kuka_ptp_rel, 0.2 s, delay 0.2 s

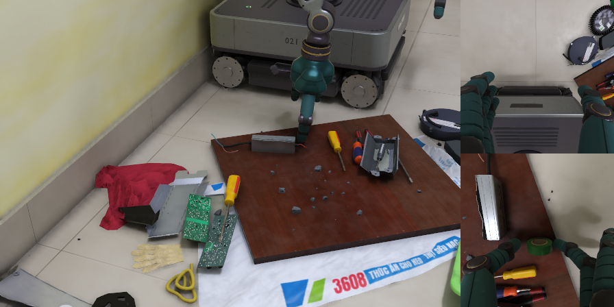R joints 98 113 31 60 53 -32 87, 127 -527 56, -11 -1 -99, -25 97 1, 81, tips 0 -57 232, 37 159 212, 0 53 235, -37 163 207. L joints -8 96 0 96 67 -22 33, 449 -46 338, 0 0 -100, 0 -100 0, 202, tips 0 120 232, 37 -117 234, 0 -117 234, -37 -117 234. Torso joints 22. Camera 572 -2116 963, -34 78 -52, 92 38 -3

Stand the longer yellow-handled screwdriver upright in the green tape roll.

R: PTP_REL {A1 -4.21, A2 1.99, A3 0.52, A4 -4.28, A5 2.88, A6 -5.49, A7 -0.54}
R: GRIP(81.9)
L: PTP_REL {A1 0.03, A2 -0.02, A3 0.01, A4 0.02, A5 -0.06, A6 -0.02, A7 0.05}
